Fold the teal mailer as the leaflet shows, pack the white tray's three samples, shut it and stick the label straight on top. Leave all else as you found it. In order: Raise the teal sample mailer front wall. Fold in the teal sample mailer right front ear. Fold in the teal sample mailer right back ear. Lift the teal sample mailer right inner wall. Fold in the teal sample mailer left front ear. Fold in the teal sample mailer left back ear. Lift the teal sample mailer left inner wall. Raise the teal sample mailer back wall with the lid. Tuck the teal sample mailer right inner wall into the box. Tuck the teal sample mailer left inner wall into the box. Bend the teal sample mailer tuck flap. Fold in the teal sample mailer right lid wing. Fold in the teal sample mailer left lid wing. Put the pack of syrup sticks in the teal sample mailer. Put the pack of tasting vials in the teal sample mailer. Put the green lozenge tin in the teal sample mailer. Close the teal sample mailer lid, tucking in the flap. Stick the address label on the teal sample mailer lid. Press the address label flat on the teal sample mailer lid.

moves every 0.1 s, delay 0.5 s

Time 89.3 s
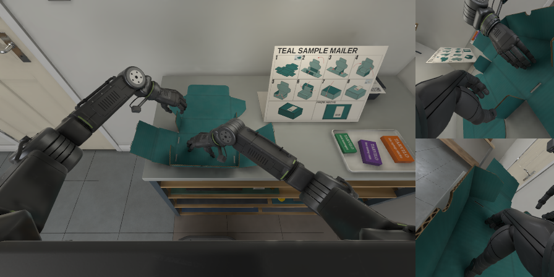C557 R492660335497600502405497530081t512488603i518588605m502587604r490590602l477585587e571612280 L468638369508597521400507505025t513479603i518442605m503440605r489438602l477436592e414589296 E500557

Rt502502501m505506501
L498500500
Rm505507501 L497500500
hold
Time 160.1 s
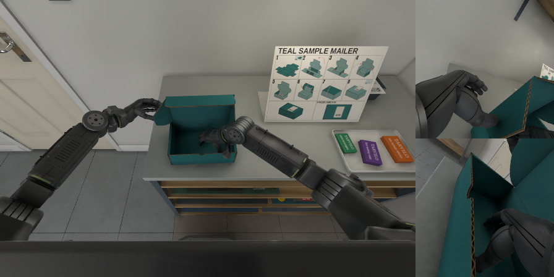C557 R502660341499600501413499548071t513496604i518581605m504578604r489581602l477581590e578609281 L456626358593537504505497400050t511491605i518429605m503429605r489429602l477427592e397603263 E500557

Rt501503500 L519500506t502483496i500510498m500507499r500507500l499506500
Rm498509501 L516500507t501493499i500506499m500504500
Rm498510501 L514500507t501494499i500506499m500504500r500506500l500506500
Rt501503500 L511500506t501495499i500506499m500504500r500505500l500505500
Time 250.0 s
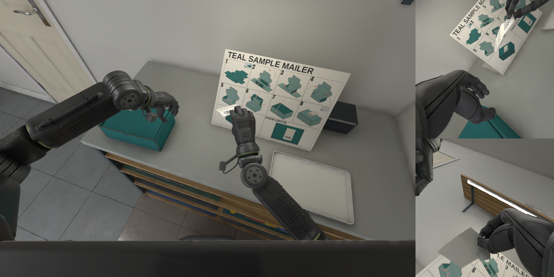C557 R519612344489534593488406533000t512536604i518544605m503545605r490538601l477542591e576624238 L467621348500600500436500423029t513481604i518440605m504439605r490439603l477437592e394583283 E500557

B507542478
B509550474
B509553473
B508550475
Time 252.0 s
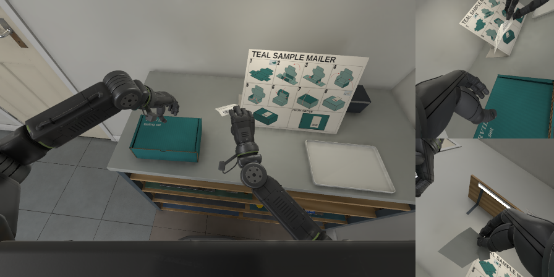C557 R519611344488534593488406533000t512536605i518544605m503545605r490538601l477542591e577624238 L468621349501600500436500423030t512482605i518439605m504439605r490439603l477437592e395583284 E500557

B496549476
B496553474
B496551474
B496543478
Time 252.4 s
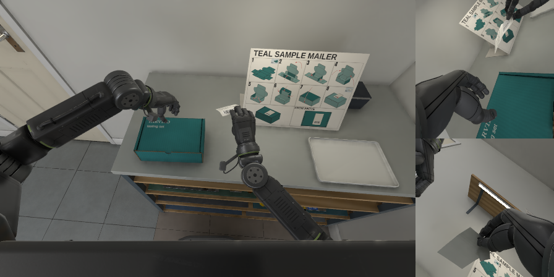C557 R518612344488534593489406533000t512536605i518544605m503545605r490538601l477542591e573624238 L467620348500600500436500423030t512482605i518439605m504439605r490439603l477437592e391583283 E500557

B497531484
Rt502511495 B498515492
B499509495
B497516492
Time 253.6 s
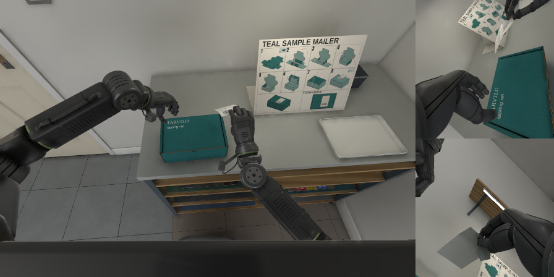C557 R517612344488534593488406533000t513536604i518544605m503545605r490538601l477542591e572624237 L466620348500600500436500423030t512482605i518439605m504439605r490439603l477437592e390582282 E500557

hold
R501502501500500501500 L506500499500502500500 B500500500
R482516509499502505500 L514504502500510500500
R462528516499504509500 L522509504500519500500
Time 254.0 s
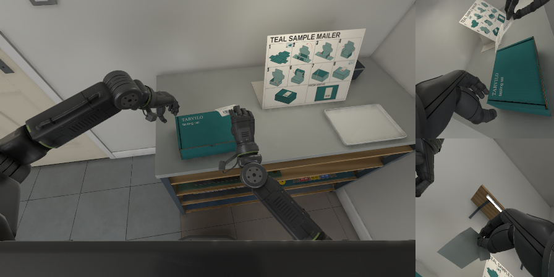C557 R520611344488534593488406533000t513536604i518544605m503545605r490538601l477542591e578624239 L468621349501600500436500423030t512482605i518439605m504439605r490439603l477437592e396583284 E500557

R463526515499504509500 L531513507500526500500
R478516509 L537514508500528500500
L530509506501521500500
L520504501501512500500
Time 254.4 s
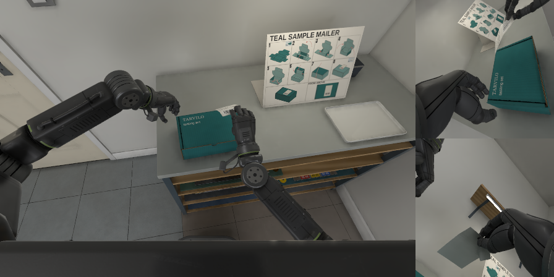C557 R519612344488534593489406533000t513536604i518544605m503545605r490538601l477542591e576624239 L467621348500600500436500423030t512482605i518439605m504439605r490439603l477437592e394583283 E500557

L508500499
R499499498
hold
hold
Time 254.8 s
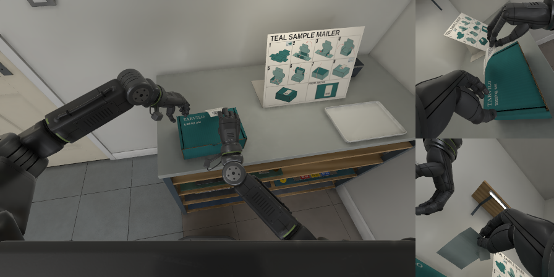C557 R509620349489534593498406534000t513536604i518544605m503545605r490538601l477542591e567626244 L478625351500600500417500444030t512482605i518439605m504439605r490439603l477437592e404585290 E500557

R501503499500501500500 L509500505
R501508497 L517501511500501501500
R501515497 L524501516
R501522497499501500500 L526502519
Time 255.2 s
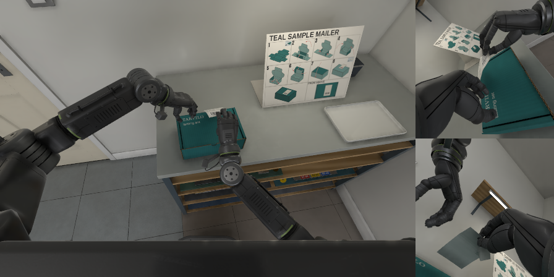C557 R509620349488534593499406534000t513536604i518544605m503545605r490538601l477542591e565626244 L480625351500600500414500450030t512482605i518439605m504439605r490439603l477437592e404585291 E500557

R502523496496501499500t503510496m500495497 L526502519500501500500
R501522494492500498500 L526502518
R501520492489500498500 L526505514
R501518491488500498500e497501488 L527509508
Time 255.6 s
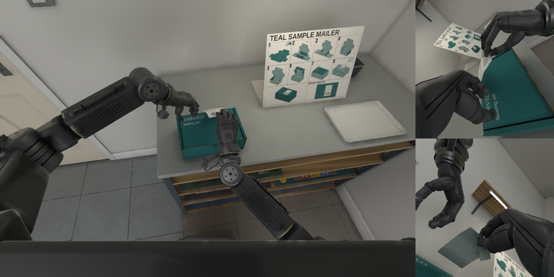C557 R509621348489534593499406534000t513536604i518544605m503545605r490538601l477542591e566626244 L483626354500600500413500450030t512482605i518439605m504439605r490439603l477437592e409585294 E500557

R502516492486500497500e499501491 L527513504
R502514494485500497500e501500495 L528516502
R501513495485500497500e500500496 L528517501
R500511496486500497500e498500497 L527517500
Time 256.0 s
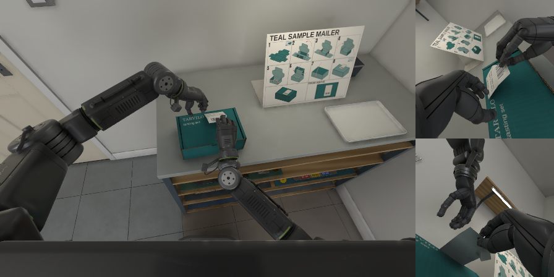C557 R509629347490539592498408539000t513536604i518544605m503545604r490538601l477542591e565626242 L491627360499600499413499451030t512482605i518439605m504439605r490439603l477437592e419585299 E500557

R500508497e497501498 L519512500
Rt501512496m501497499e498501499
hold
Rm500499500r501498499
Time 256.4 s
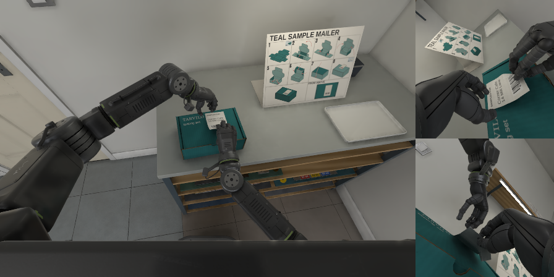C557 R509634345492551586496414551000t513536604i518544605m503545604r490538601l477542591e565627240 L499630362499600500413499451030t512482605i518439605m504439605r490439603l477437592e425587301 E500557

hold
hold
R500496500503500501500 L492494498
R500493501507500502500 L484488498
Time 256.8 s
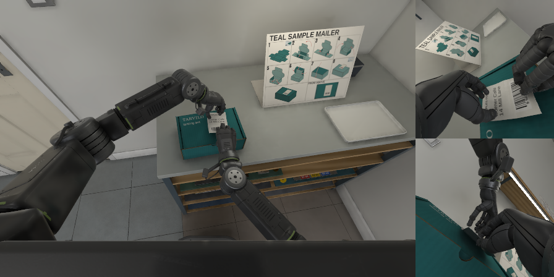C557 R509637344493561579493421561000t514535604i518544605m503543603r490539602l477542591e564627239 L506635363499600500413499451030t512482605i518439605m504439605r490439603l477437592e431588302 E500557

R500489502512500503500 L477484498
R499487502515500503500 L474482498
R498484503516500503500 L473482497
R498484504514499503500 L475483497
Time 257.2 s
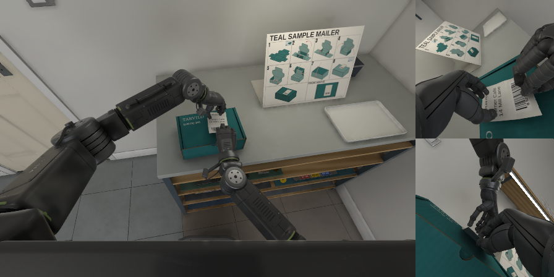C557 R510637344493561579493421561000t514535605i518544605m503543604r490540602l477542591e564627238 L506635363499600500413500451030t512482605i518439605m504439605r490439603l477437592e431588302 E500557

R499487503510499502500t500511496r499501500 L483488498
hold
L496497499
hold
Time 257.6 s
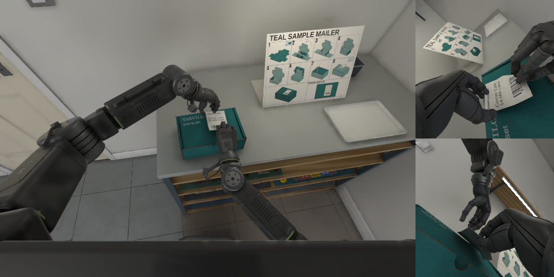C557 R509633346492549587496413549000t513535604i518544605m503544604r491538601l477542591e565626240 L498630362499600500413500451030t512482605i518439605m504439605r490439603l477437592e424587301 E500557

hold
hold
R499492498502497501500
R498486496504493501500
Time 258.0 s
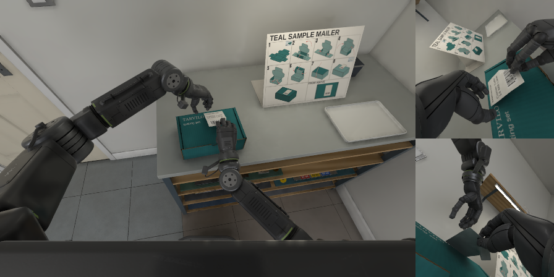C557 R509630347490541591497409541000t513535604i518544605m503545604r490539601l477542591e566626243 L494627362500600500413500451030t512482605i518439605m504439605r490439603l477437592e420586300 E500557

R498486495505490501500
R499493494505489501500 L502500499
R499503493501491500500 L506504499
R501513493496494499500 L511508499
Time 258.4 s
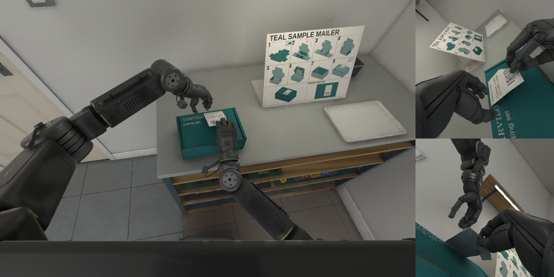C557 R509629347489541591497409541000t513535604i518544605m503545604r490539601l477542591e567626243 L493627362499600500413500451030t512482605i518439605m504439605r490439603l477437592e420586300 E500557

R502518492491497497500 L515511499
R502518492489499496500 L516512499
R502516493486500495500 L517512499
R502515494485500494500 L517512499e515502504
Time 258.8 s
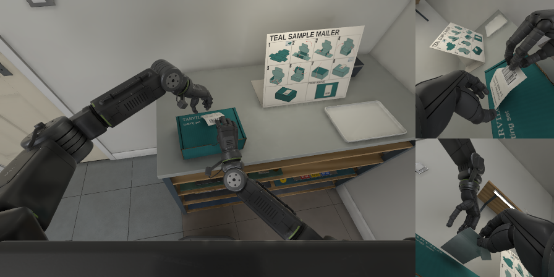C557 R508626345479536591494407536000t513535604i518544605m503545604r490539601l477542591e573624245 L494627362499600500413500451030t512482605i518439605m504439605r490439603l477437592e420586300 E500557

R501513495485500495500 L517512499
R501511496487500495500 L516512500
L512508500
L507505499
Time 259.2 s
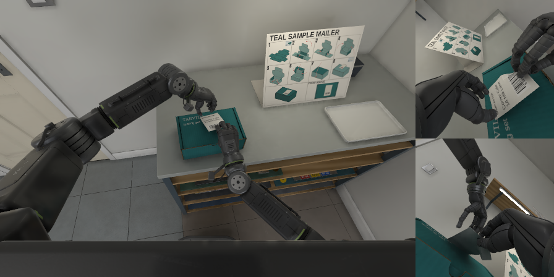C557 R508632343478545587490411544000t513535604i518544605m503545604r490539601l477542591e573624242 L498630362499600500413499451030t512482605i518439605m504439605r490439603l477437592e423587300 E500557

R500501499
Rt499512495i499492497r501497499
hold
hold
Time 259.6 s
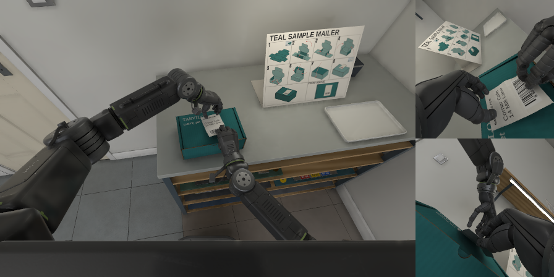C557 R509637342481560578486420558000t513535605i518544605m503545604r489540602l477542591e571625238 L503634362499600500413499451030t512482605i518439605m504439605r490439603l477437592e428588302 E500557

R500496500503500502500 L499493500
R500493500507500503500e491502495 L499488501
R500489501512500504500e493501498 L499483501
R499487502514501505500 L500484500
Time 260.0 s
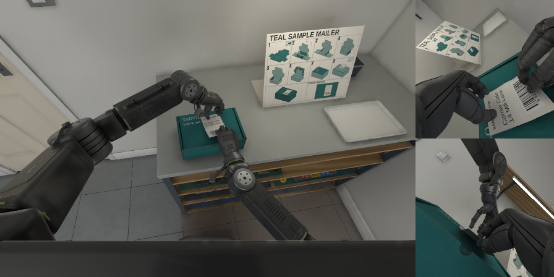C557 R509637341482561577485421559000t513535604i517544605m503544604r489540602l477542591e571625237 L505635362499600500413500451030t512482605i518439605m504439605r490439603l477437592e430588302 E500557

R498484503515501505500 L500486499
R497481504513503505500 L501490499
R497484503509506503500 L500493499
R497489502505509502500 L500497499
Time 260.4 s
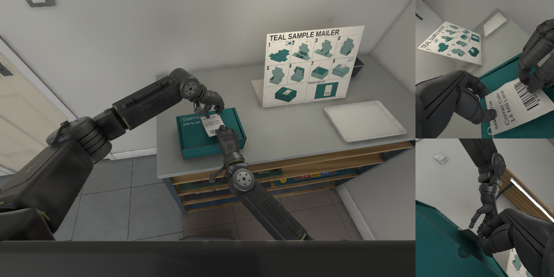C557 R509635342481556581487417554000t513535604i517543605m503544604r490539602l477542591e569626236 L504633363499600500413499451030t512482605i518439605m504439605r490439603l477437592e429587302 E500557

R498497500502508501500 L499500499
R499503499 L499503499
R500509497497503499500 L500506499
R501513495493501498500 L501509499
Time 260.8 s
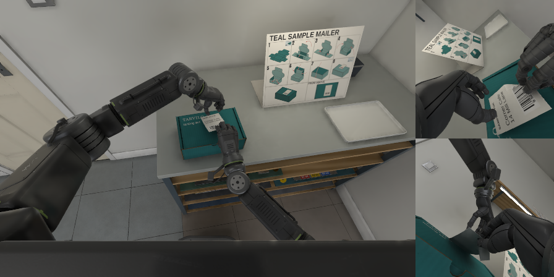C557 R508631343480544588492410543000t512535604i517543605m503545604r490538601l477542591e569626239 L504629363499600500413499451030t512482605i518439605m504439605r490439603l477437592e429586302 E500557

R502514494488501497500e493501488 L501511499
R501514494485500496500e495501490 L500511498
R501512495485500496500e498500494 L500510497
R500511496486499496500e500500498 L500509497
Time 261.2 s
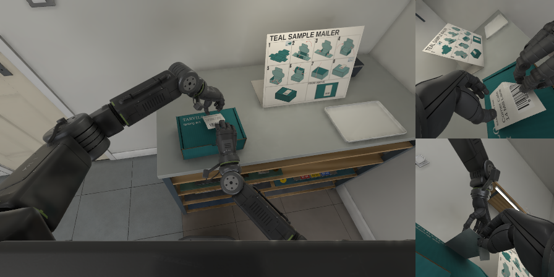C557 R508630344487542590496409541000t512535604i517543605m503545604r490538601l477542591e565627239 L504630363500600500413500451030t512482605i518439605m504439605r490439603l477437592e429586303 E500557

R500509498t501511496m501494498r500501500 L500507498
R501507500494500499500
R502505501i500493497m501493497 L501502500
Rm500493497r500498499
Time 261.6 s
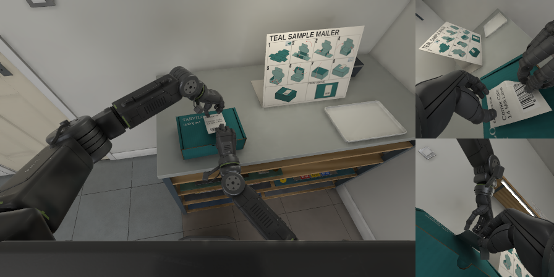C557 R508635342489553584494415552000t512536604i517543605m503546605r490538601l477542591e563627236 L504633363499600500413499451030t512482605i518439605m504439605r490439603l477437592e429587302 E500557

R501499499500500500500m500496498r501497498
R500499498
hold
hold
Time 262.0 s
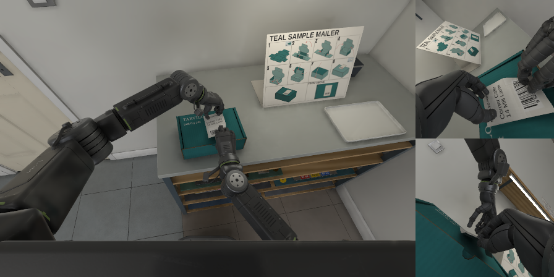C557 R508637342490562578491421561000t512535604i517543605m504546605r490541602l477542591e563627235 L504636362499600500413500451030t512482605i518439605m504439605r490439603l477437592e430589302 E500557

L502507498
L503514498
L503516498
L502513498
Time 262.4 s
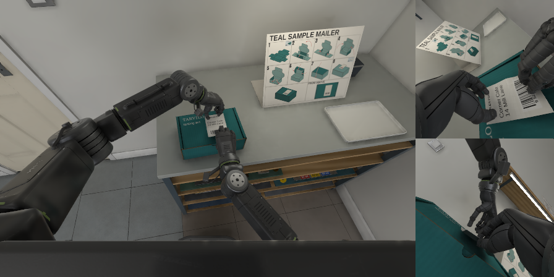C557 R509637342490562578491421561000t513535604i518543605m504545605r490540601l477542591e563627235 L504635362499600500413500451030t512482605i518439605m504439605r490439603l477437592e430589302 E500557

hold
Rt501509497i499494498m500499500r500498499 L500505498
Rt500503499i500498499r500499500 Li500499501m500499501
Rt500499500i500501500m500501500r500501500
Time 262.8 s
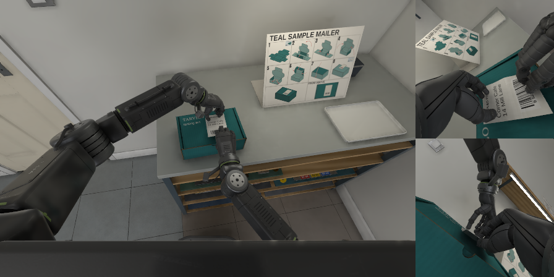C557 R508637341490562578491421561000t513535604i518543605m504545605r490540601l477542591e563627235 L505639362499600500413499451030t512482605i518439605m504439605r490439603l477437592e431590301 E500557

Rt500499500m500502500r500502500l500502500 Li500498501m500498501
Rt500498500i500502500m500503500r500503500l500503500
Rt500498500i500503500m500503500r500503500l500504500 Lt501500500
Rt500495500i500505500m500504500r500507500l500505500
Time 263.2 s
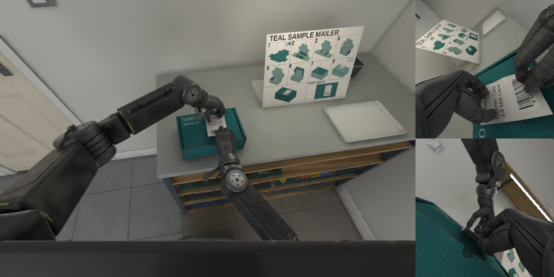C557 R509638342490561578491421561000t513534605i518544605m504545605r490540601l477542591e563627235 L506640362500600500413500451030t512482604i517440605m504440605r490439603l477437592e431590301 E500557

Rt500494499r500507501l500507500 Li501497500m499497501
Rt500494499i500503500r500506501l499506500
Rl500505500
Rt500494500i500503500m500503500r499504500l500505500 Li500497501
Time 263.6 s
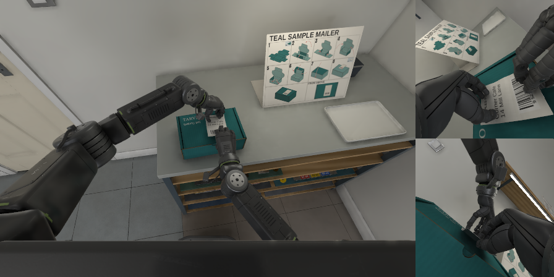C557 R509638342490562578491421561002t513532605i518546605m504547605r490543601l477544591e563627235 L506639362500600500413500451030t512482605i517440605m504440605r490439603l477437592e431590301 E500557

R501499494t499493500i500504500m500504500r499505500l501505500 Li500497501m500497502
R502499490i500504500m500504500r500505500l501504500
R504499485t500498500i500504500m500504500r500504500l500504500
R505499479t500498501i500504501m500504501r500504500l500504500 Li500496500
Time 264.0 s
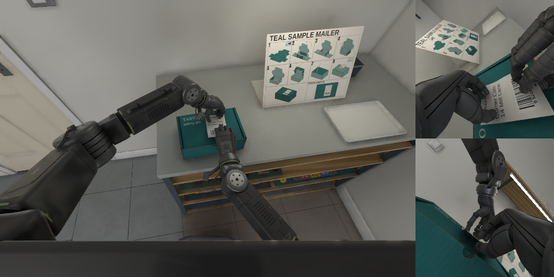C557 R509638342490562578491421561010t513528604i518550605m504550605r490550602l476551591e563627235 L506639362500600500413500451030t512482604i518440605m503440605r490439603l477437592e431590301 E500557

R506498472t500496501i500504500m500504500r500504500l500504500 Lm500497502
R510495469500499500500t500494501i500504500m500504500l500503500 Lm500496502
R523487476500495500500t500488501i500506500m500506500r500506500l500506500
R537478490500490501500t500495500i499502500m500502500r500502500l500502500
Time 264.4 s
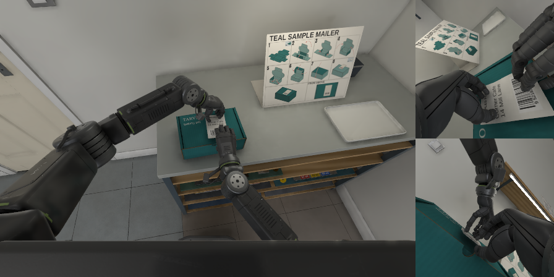C557 R509637340490562578491421561020t512522603i518555605m504555605r490556602l477557591e564627234 L506639363500600501413501451030t513482604i518440605m503439605r490439603l477437592e431590301 E500557

R548471501500487501500t500494500i499506500m500506500r500506500l500506500 L500499498i500500501
R552468506500485501500t500499500i500502500m500502500r500502500l500502500 L502494494
R553466506500484501500t500494500i500507500m500507500r500507500l500507500 L504493480
R550467505500484501500t500493500i500508500m500508500r500508500l501506501 L507495468i500502500m501497501
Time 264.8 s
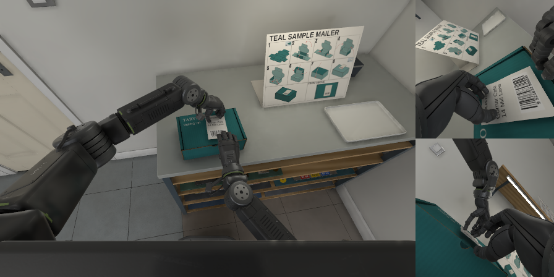C557 R512636331489562578490421561030t513518605i518560605m504560605r490560602l477562591e569625226 L506639363500600501413500451032t513482604i518437605m503440605r490439603l477437592e431590301 E500557

R535475502 L505502469i500502499m500502499
R518485500500494500500 L503509480
Rl500501500 L500510491m500503499
L499506497
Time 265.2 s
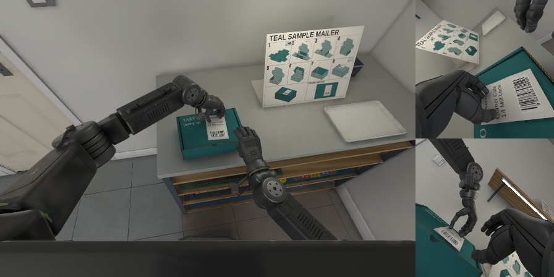C557 R528627331476562575482421559040t513513605i518565605m504565605r489566602l477567591e592616228 L506638360500600500413500451033t513482605i518437606m503436607r490439603l477437592e430590300 E500557

L499499498
Rl499502499 L499493494
L503492481t499500500
L506494469m500501500
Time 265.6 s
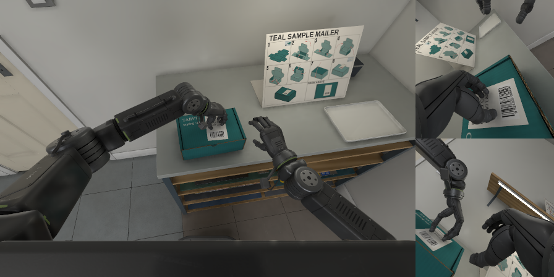C557 R536620332469562572476421557053t513507605i517572605m504572605r489572602l477573592e604607231 L507640353500600501413500451031t513482605i518439605m503438605r490439603l477437592e427593299 E500557

L505502471500501500500
L503510481
L501510492
L500505498e500499501
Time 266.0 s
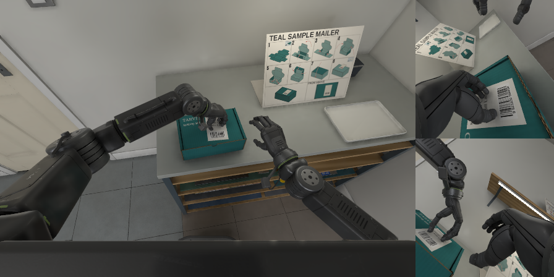C557 R536620332469562572476421557053t513506605i517572605m504572605r489572602l477573592e604607231 L508638351500600500413500451031t513482605i518439605m503439606r490439603l477437592e426593298 E500557

L499492499m500499500
L496480497500499500500t500503500i500497500m500496500r500497500l500497500
L481472490502495497500m500496500
L462472481504491494500
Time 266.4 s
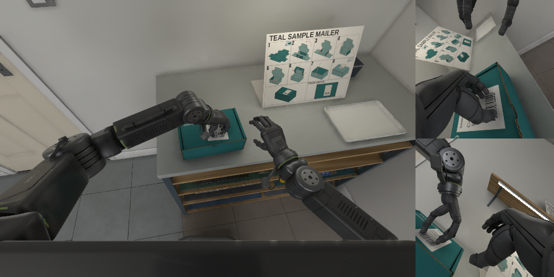C557 R536620333469562572476421557053t513506605i517572605m504572605r489572602l477573592e604607231 L509640344499600500413500452031t512482605i518439605m503439605r490439603l477437592e425595296 E500557

L447475474506488492500t500504500i500497500m500497500r500496500l500497500
L440476471507487491500t500503500r500497500
L439477470507486491500t500505500i500495500m500495500r500495500l500496500
L439477471507486491500t500502500i500498500m500498500r500498500l500498500
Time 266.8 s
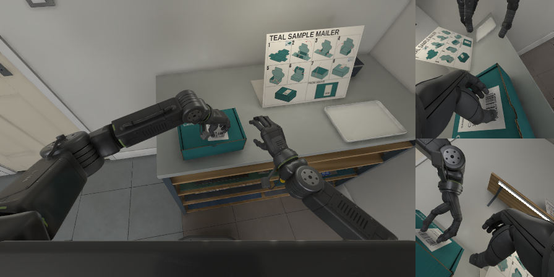C557 R536620332469562572476421557053t513506605i517572605m504572605r489572602l477573592e604606231 L508635343500600501413501450035t512484605i518437605m503437605r490437603l477435592e422593296 E500557

L440478471507486491500t501505500i500495500m500495500r500495500l500494500
L443479472507487491500i500496500
L459484478505491494500l500497500
L477491487t500502500
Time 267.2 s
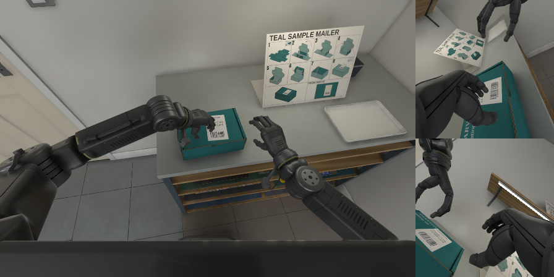C557 R536620333469562572476421557053t513506605i517572605m504572605r489572602l477573592e605607231 L491627336509599509422513439042t512488605i518433605m503433605r490433603l477431592e402593284 E500557

hold
hold
hold
hold
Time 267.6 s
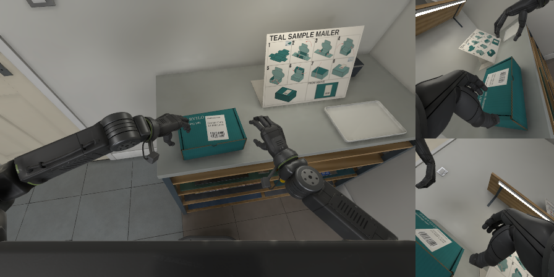C557 R536620333469562572476421557053t513506605i517572605m504572605r489572602l477573592e605607231 L475621328516597518432524430051t513492605i518429605m503429605r490428603l477426592e388588270 E500557

hold
hold
R500499498 L499500498
hold
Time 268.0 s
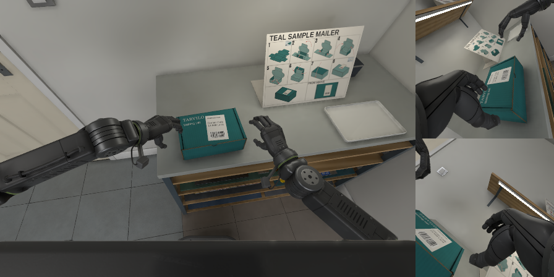C557 R536620333469562572476421557053t513506605i517572605m504572605r489572602l477573592e605607231 L471620327517597519434526429052t513493605i518428605m503428605r490428603l477426592e383585264 E500557

hold
hold
R489503504499501499500t500506500i500495500m500494500r500494500l500498499 L513504513498504502500t500495500i500506500m500505500r500505500l500505500
R478507509497502499500t500511500i500489500m500489500r500489500l500492499e490510523 L526509528496508504500t500489500i500511500m500510500r500511500l500511500
R469511513495503498500t500512500i500488500m500488500r500488500l500491499e484514531 L538513540495511506500t500492500i500504500m500502500r500506500l500506500
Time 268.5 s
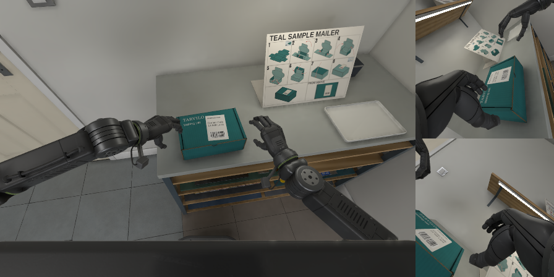C557 R536620332469562572476421557053t513506605i517572605m504572605r489572602l477573592e605606231 L471620326517597519434526429052t513493605i518428605m503428605r490428603l477426592e383585264 E500557

R466512515494504498500t500511500i500488500m500488500r500488500l500490500 L542514544495512507500t500500499i500501500m500501500r500501499l500499500
R464512514494504498500t500510500i500494500m500490500r500490500l500489500 L543514544495512508500t500498500i500503500m500504500r500502499l500502500
R464511513494504498500t500506500i500494500m500495500r500495500l500495500 L543513543495513508500t500492499i500505500m500503500r500503500
R464511512494503498500t500504500i500495500m500497500r500497500l500495500 L543513543495513508500t501478495i499511498m500505499
R464511513494503498500t500502499i500497499 L543513544495513507500t500499500i500501500m500502500
